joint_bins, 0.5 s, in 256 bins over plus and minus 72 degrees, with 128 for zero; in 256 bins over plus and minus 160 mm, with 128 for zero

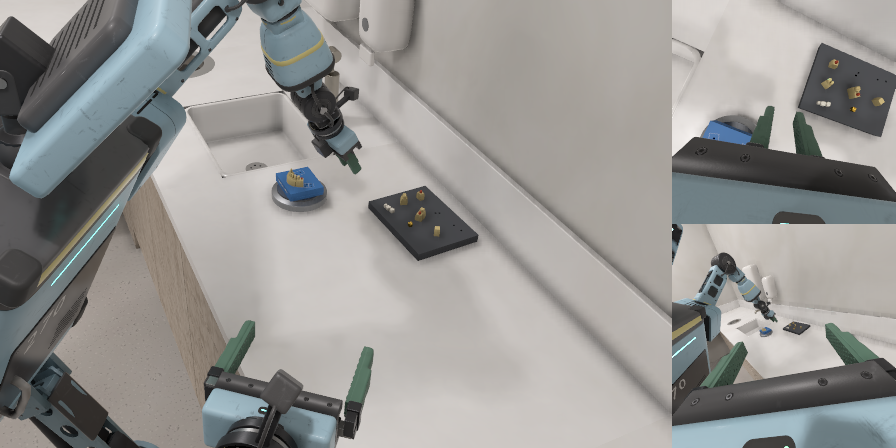R joints 76 38 -15 104 -59 72 -36, 488 -151 400, 3 100 -7, 100 -3 1, 110. L joints -6 146 -42 112 -12 -7 10, 375 647 106, 32 37 -87, 76 -65 0, 28. Torso joints 413. Base. Camera 604 -612 917, -16 78 -61, 97 23 5

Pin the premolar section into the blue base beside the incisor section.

128 128 128 128 128 128 128 255 125 128 135 123 224 128 46 64 128 128 128 128
